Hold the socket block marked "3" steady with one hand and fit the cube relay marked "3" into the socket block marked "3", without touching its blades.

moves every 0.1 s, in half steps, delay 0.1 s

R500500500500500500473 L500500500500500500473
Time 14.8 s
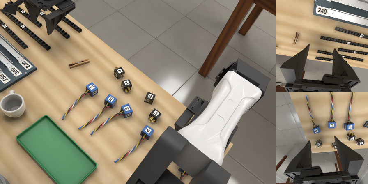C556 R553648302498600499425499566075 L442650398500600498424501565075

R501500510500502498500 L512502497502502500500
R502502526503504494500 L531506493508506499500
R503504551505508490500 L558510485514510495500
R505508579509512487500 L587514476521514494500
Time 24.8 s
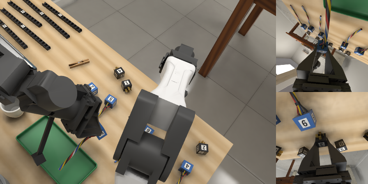C556 R539672338509599513428497569027 L495646312577561519450539578029

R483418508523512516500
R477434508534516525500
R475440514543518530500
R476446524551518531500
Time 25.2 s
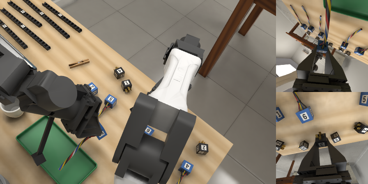C556 R538663340505598518430490571027 L495646312577561519450539578029

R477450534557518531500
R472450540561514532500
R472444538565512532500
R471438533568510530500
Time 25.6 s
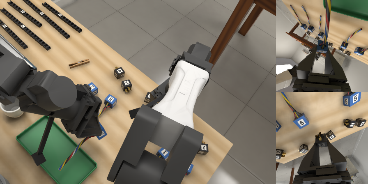C556 R535659339494593536439468572027 L495646312577561519450539578029

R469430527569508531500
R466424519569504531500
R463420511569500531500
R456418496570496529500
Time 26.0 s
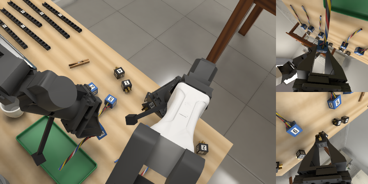C556 R530655339484580558449443565027 L495646312577561519450539578029

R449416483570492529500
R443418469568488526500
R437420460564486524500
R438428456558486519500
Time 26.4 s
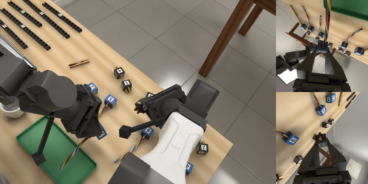C556 R523649335475561575458423548027 L495646312577561519450539578029

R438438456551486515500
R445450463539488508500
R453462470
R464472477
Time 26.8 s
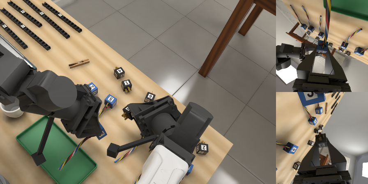C556 R514644327467542585463412529027 L495646312577561519450539578029

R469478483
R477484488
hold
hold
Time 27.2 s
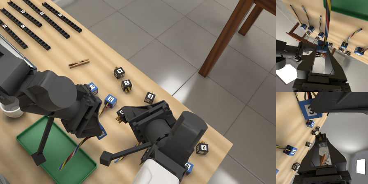C556 R511642324466537587463410523027 L495646312577561519450539578029

R490490499
hold
hold
R491484507516506495500
R493478511527514490500
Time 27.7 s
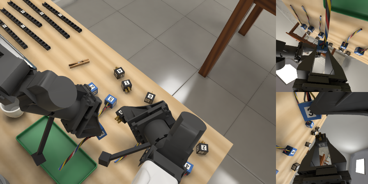C556 R510642324466536587463410523027 L495646312577561519450539578029

R485482509529518491500
R482484502525520494500
R484486501520518498500
R484490495516516501500
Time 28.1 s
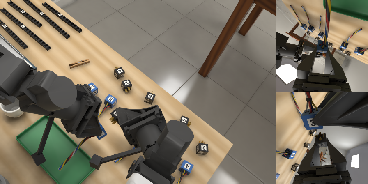C556 R507643323471529591462409517027 L495646312577561519450539578029

R485496493510514505500
R485502491505510507500
R487506491501508506500
R491508493497504506500
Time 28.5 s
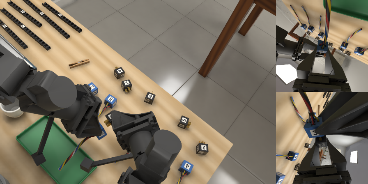C556 R504644321474527593465408517027 L495646312577561519450539578029

R494506495
hold
R496500498
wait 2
R496500500500502500500 L502486504501496494500
R498500504 L503488508503494494500
L503488510
L503488510
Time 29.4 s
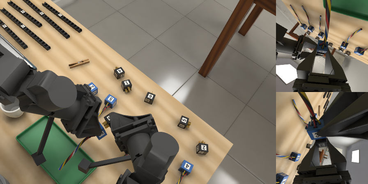C556 R503645321475527593467407518027 L495646312577561519450538578029

hold
R498500502500502500500 L502490504
hold
hold
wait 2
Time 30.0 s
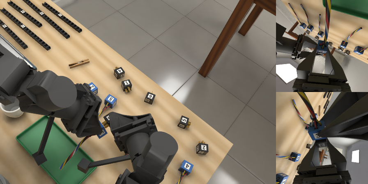C556 R503645321475528593467408519027 L495646313577561521449538577029

R496498502 L502490504501496494500
R494498501500500500500 L501490506
hold
R494498499 L503488506501496494500
R494500497500496500500 L507486511501494492500
R490502495500494500500 L513482515
R485506491500490502500 L517476514501492488500
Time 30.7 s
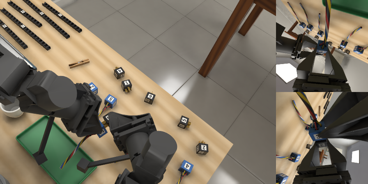C556 R503645321475528593466408518027 L496645314577560522448537577029

R479508488498488502500 L521472510501492486500
R477508488495488506500 L521470508
R477506488495490510500
R477504488495490514500 L521470510
R477504488493492515500 L523470516501492484500
L522470518501490484500
L522470520
R477504488495490510500
R477506488497488506500 L524470522
L522470518
L523470514
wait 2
R458516474491480513500 L537448530502484474500
R438524458486470521500 L552426547503476464500
R417532442479460530500 L564402564504468454500
R396540426474452538500 L575378581505460444500
R380544411470444545500 L585356598506452434500
R363546395465436555500 L594332617507444424500
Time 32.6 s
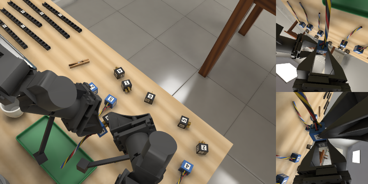C556 R502646321473529592467408519027 L496645314577560523448537576029

R347548377460428563500 L600308634508434414500
R332548360455420572500 L604284652509426404500
R319548345450414580500 L607260671510418394500
R307544330446408589500 L608240685510410386500
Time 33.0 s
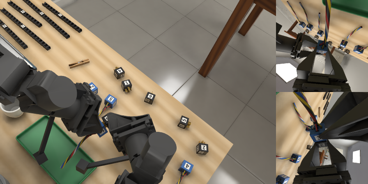C556 R501647320472529591468407520027 L496645315577559524447538576029

R305536325441406599500 L608236685
R305526323438404607500 L608238683512414387500
R311514330446398604500 L608240679512414389500
R313506332457392596500 L608244677510414388500
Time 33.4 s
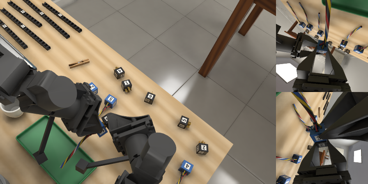C556 R500648319471531590470407523027 L496645316577559525447537576029

R314512334466394583500 L608244679508412388500
R316522334473400570500 L608244681506410388500
R316532334472410564500 L608240685504408386500
R316544334466418563500 L607234687505406384500
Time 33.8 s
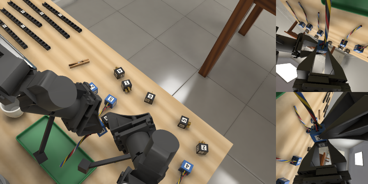C556 R500648319466531589470407521027 L496645316577559525447537576029

R315558330454426568500 L607230691507404382500
R313566328441432575500 L607228693
R311562328430428588500 L607226691509406382500
R307552328425420599500 L607228691511408382500
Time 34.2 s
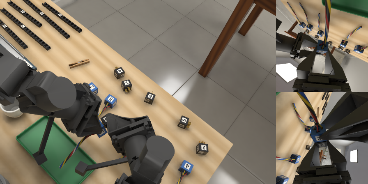C556 R500647318472527592467407518027 L496645315577559525447537576029

R307538330428410606500 L607232687511410384500
R309524330434400606500 L608236683510412386500
R310512334447392600500 L608240681508414388500
R314504336461386591500 L608244679
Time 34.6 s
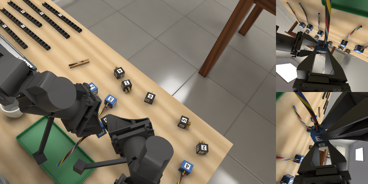C556 R500649319472532591474407524027 L496645316577559525447536577030

R314510334471390578500 L608244679506412388500
R314518334478396566500 L608242679
R317532332474406560500 L608238683504408386500
R317542332468416559500 L605234686505406384500
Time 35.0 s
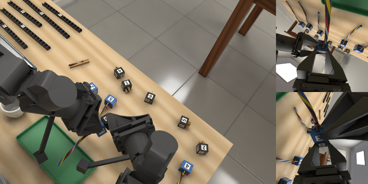C556 R499648319467531589472407522027 L496645316577559525447537576029

R315554330458424564500 L605230688507406382500
R311562328447428571500 L607226691507404380500
R311556330438424585500 L607226693509406382500
R309548330433416594500 L609228693509406382500
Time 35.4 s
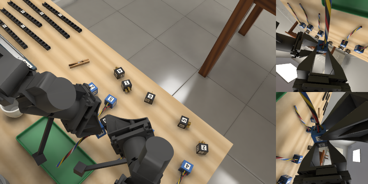C556 R499648318472529592470407520027 L496645315577559525447537577029

R307534330435406598500 L609232689509410384500
R309522330440398601500 L608236685508412386500
R310510334451392596500 L608240683508414388500
R312504334464388587500 L608244681
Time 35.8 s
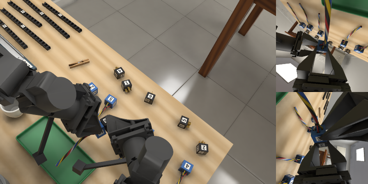C556 R500649318472532590474407525027 L496645315577559525447536577029

R312512334471390576500 L608244679506412388500
R315522332476396566500 L606242680
R315534332472404562500 L606240684504408386500
R315544332468412561500 L605234688507406384500
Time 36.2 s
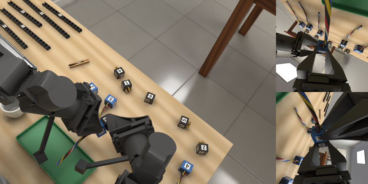C556 R499648319468532589473407523027 L496645316577559525447537576029

R313552330460420565500 L605230690507406382500
R313558330452424568500 L605230688
R321554345452424566500 L604248678506412388500
R334548362456422562500 L603268666505418398500
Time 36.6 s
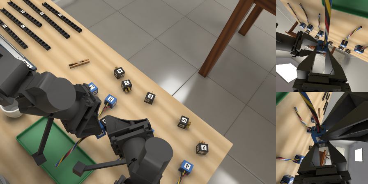C556 R499648317472530591472406522027 L496645315577559525447537577029

R345540377463420557500 L601292650507428406500
R355534390467422553500 L598310638506434414500
R356538388 L598314636506436416500
L596314633
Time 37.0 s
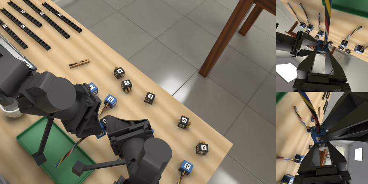C556 R500647318473529592472406522027 L496645315577559524448537577029

R354540384467424553500 L596314631
R352540382
hold
R350540380465424553500 L596312631
R343540371460420561500 L600302640508432412500
R336540362455416570500 L601288648509428406500
R329536354451414578500 L604276656509424402500
R320534343446410587500 L605262664510422396500
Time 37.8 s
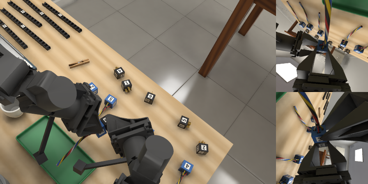C556 R500648319473530591472407522027 L496645315577559525447537576029

R312530334441408597500 L606250675510418392500
R307524328440404603500 L608240681510414388500
R311514330449398600500
R313506332461392593500 L606244678
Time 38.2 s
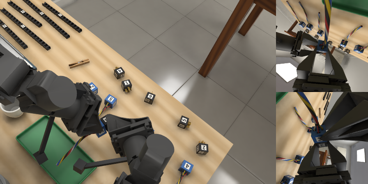C556 R500648319472532590474407525027 L496645316577559525447537576029

R314510334471392580500 L606244678508414390500
R316520334476398568500 L606244678506412388500
R316532334474406560500 L604240682506410386500
R316544334470414560500 L604236684507408384500
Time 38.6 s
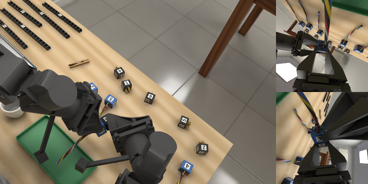C556 R499649319468533589475406525027 L497645316577559526446537576029

R315554330460422563500 L603232686509406382500
R313562328449426570500 L605228688
R311556330443422579500 L605228690507406382500
R311546332437416591500 L607228691507406382500
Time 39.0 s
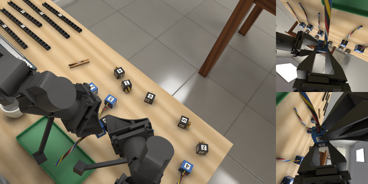C556 R499648318471530591474406523027 L496645315577559525447536577029

R310534334439406595500 L607232689509410384500
R310520334443398597500 L608236685508412386500
R312512336454392590500 L608242681508412388500
R314508336466390583500 L608244679506414388500
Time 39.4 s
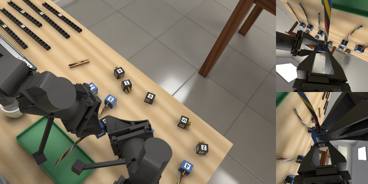C556 R499649318472532591477406526027 L496645315577559525447536577029

R314514334473392572500 L606246676506414388500
R314524334476398564500 L606244676506412388500
R316534334474406560500 L606240680506410386500
R316544334468412559500 L606236684507406384500
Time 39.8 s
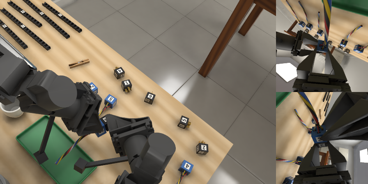C556 R499649318469533589477406526027 L497645316577559526446537576029

R315550332460418565500 L605232688507406382500
R313556330451420570500 L605228690
R311550330446418579500 L607228691507406382500
R311542332442412587500 L607228691509406382500
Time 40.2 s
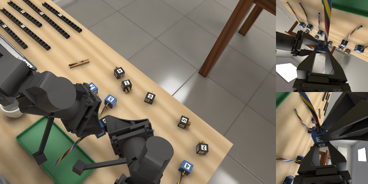C556 R499649318471531591476406525027 L496645315577559525447536577029

R309532332446404589500 L607232687509410384500
R310522334452398588500 L608236685508410386500
R312522336461396579500 L608240685506410386500
R314526338468398569500 L608240685
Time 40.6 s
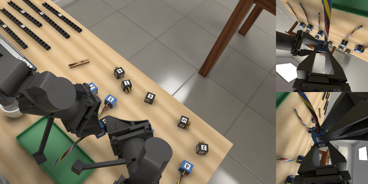C556 R499649318472532590478406527027 L496645315577559525447536577029

R312536334464404569500 L607236687507408384500
R313544332457410570500 L605232686507406384500
R311536332457406576500 L606234684507408384500
R311528330456402580500 L608236683508410386500
R313528332461400577500 L608238683
R312528334463400571500 L608238683506410386500
R312530334463402573500
R314532334461404573500 L606240682
R323532345464408567500 L605254670506416392500
R334532360466414561500 L602272656507424400500
R347530373471420554500 L599292642506430408500
R356534382474426548500 L597308629506436414500
R356536384474426546500 L595312627506436416500
R356536384
L597312629506436416500
hold
R354536382472424548500 L597314629
R346524379469422555500 L596326631507438420500
R339510377468418565500 L594340631511438425500
R329494372465416573500 L594354633513440429500
R323482369464412581500 L594368633514440433500
